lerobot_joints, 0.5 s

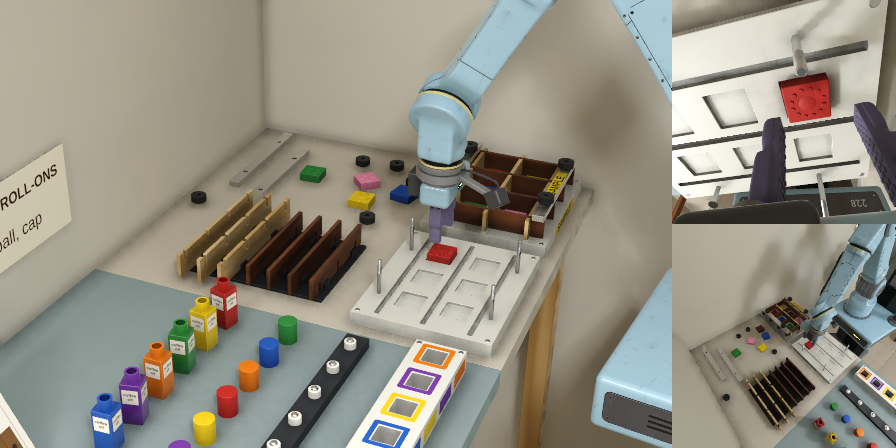R joints -10 29 1 122 -10 34 -5, 477 77 69, 1 0 -100, 13 -99 0, 45. Torso joints 455. Camera -123 1366 855, 45 -75 -48, -86 -52 1
{"j1.pos": -9.6, "j2.pos": 28.8, "j3.pos": 1.2, "j4.pos": 121.7, "j5.pos": -9.9, "j6.pos": 33.5, "j7.pos": -4.6, "grip.pos": 62, "t1.pos": 455.4}

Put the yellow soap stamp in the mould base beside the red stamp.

{"j1.pos": -1.6, "j2.pos": 32.0, "j3.pos": 1.5, "j4.pos": 102.9, "j5.pos": -14.9, "j6.pos": 52.3, "j7.pos": -18.5, "grip.pos": 62, "t1.pos": 455.3}
